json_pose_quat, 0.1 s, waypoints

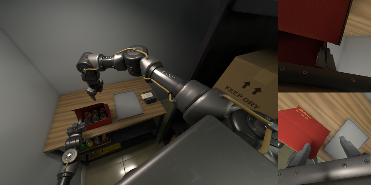R 676 -33 308, 31 4 -95, 62 -77 17, 80. L 669 163 127, 94 -16 -30, 16 99 -3, 2. Base. Head -31 46. Camera 119 -42 813, 60 -36 -72, -51 -86 0
{"right": {"position": [0.676, -0.033, 0.308], "rotation": [0.035, 0.927, 0.340, 0.156], "gripper": 0.080}, "left": {"position": [0.669, 0.163, 0.127], "rotation": [0.590, 0.057, 0.803, -0.059], "gripper": 0.002}, "base": [0.000, 0.000, 0.000], "head": [-0.541, 0.804]}

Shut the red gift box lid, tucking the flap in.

{"right": {"position": [0.678, 0.010, 0.299], "rotation": [0.034, 0.921, 0.359, 0.146]}, "left": {"position": [0.668, 0.162, 0.124], "rotation": [0.585, 0.060, 0.807, -0.059], "gripper": 0.000}, "head": [-0.538, 0.804]}
